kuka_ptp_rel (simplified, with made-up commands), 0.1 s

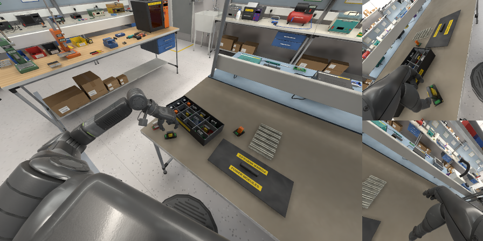R joints 136 84 -106 120 -105 95 -121, 379 -423 1174, 0 0 -100, 88 -48 0, 96, tips 15 -12 123, 21 106 124, 4 106 125, -13 107 122, -28 104 102. L joints 18 55 -17 120 75 -72 -20, 379 234 931, 1 -2 -100, -55 83 -2, 29, tips 15 -17 124, 15 -77 125, 7 -43 74, -10 -40 66, -21 -39 59. Torso joints 335. Base. Head 23 49. Camera 67 31 1423, 59 26 -76, 40 -92 -1

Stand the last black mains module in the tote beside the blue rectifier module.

L: PTP_REL {A1 -0.25, A2 0.03, A3 0.08, A4 -0.03, A5 0.03, A6 0.20, A7 -0.03}
L: GRIP(28.4)
